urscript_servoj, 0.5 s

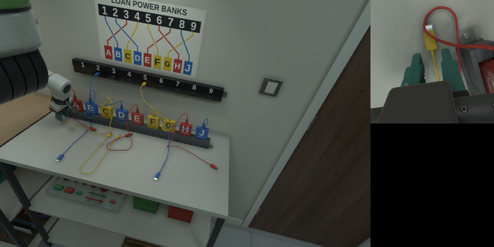R joints -78 62 94 74 -45 -70 -87, 785 355 893, 16 31 -94, 98 -16 12, 27. Torso joints 580. Base. Camera 53 -379 1549, 81 10 -58, 21 -97 13
servoj([-1.3650, 1.0812, 1.6464, 1.2950, -0.7780, -1.2227, -1.5171])
rq_move(183)
set_torso([0.580])
set_base([0.000, 0.000, 0.0000])

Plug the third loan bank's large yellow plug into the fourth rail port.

servoj([-1.3365, 1.0773, 1.6448, 1.1907, -0.7817, -1.1566, -1.4723])
set_torso([0.581])
set_base([0.000, 0.000, -0.0001])
